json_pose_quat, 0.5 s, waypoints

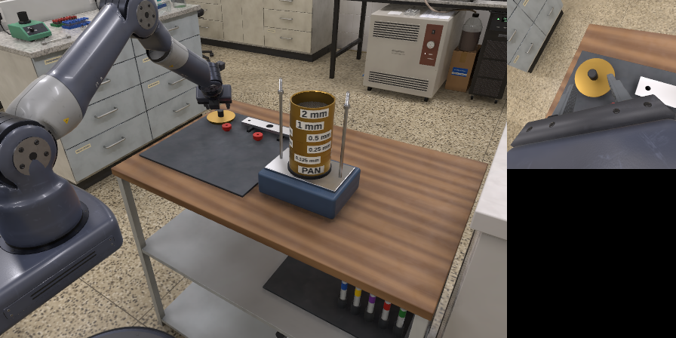R 765 168 80, 56 42 -71, 59 -81 -1, 59. Base. Camera -146 -687 628, 66 52 -55, 59 -80 -4
{"arm": {"position": [0.765, 0.168, 0.080], "rotation": [0.120, -0.880, -0.286, -0.360], "gripper": 0.059}, "base": [0.000, 0.000, 0.000]}

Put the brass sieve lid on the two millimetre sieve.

{"arm": {"position": [0.767, 0.168, 0.078], "rotation": [0.120, -0.880, -0.285, -0.361]}}
